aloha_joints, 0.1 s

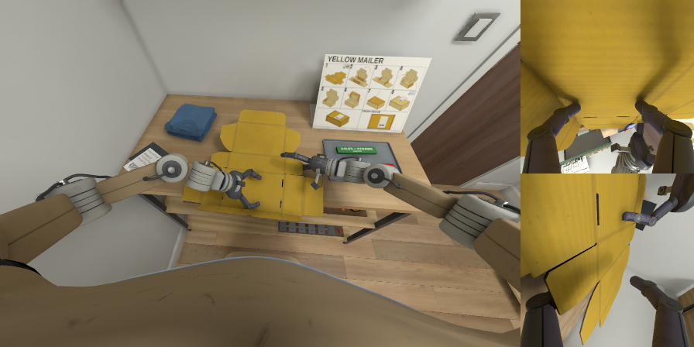R joints 45 30 -73 67 -15 24 20, 496 -67 67, 37 87 -32, -23 42 88, 68, tips 0 -43 146, 0 42 146. L joints 39 30 -66 98 -42 -25 -64, 376 40 25, 25 -62 -74, 96 3 29, 81, tips 0 50 146, 0 -48 146. Torso joints 546. Base. Head 5 57. Camera 86 6 601, 54 5 -84, 8 -100 0
[0.679, 0.528, -1.148, 1.709, -0.741, -0.433, -1.121, 0.64, 0.000, 0.050, 0.146, 0.000, -0.048, 0.146, 0.783, 0.526, -1.281, 1.161, -0.270, 0.411, 0.356, 0.54, 0.000, -0.043, 0.146, 0.000, 0.042, 0.146, 0.546, 0.000, 0.000, 0.000, 0.085, 1.001]

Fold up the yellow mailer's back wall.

[0.671, 0.523, -1.156, 1.691, -0.723, -0.437, -1.148, 0.67, 0.000, 0.050, 0.146, 0.000, -0.052, 0.148, 0.785, 0.473, -1.284, 1.152, -0.264, 0.365, 0.356, 0.54, 0.000, -0.042, 0.146, 0.000, 0.043, 0.147, 0.545, 0.000, 0.000, 0.000, 0.084, 1.001]
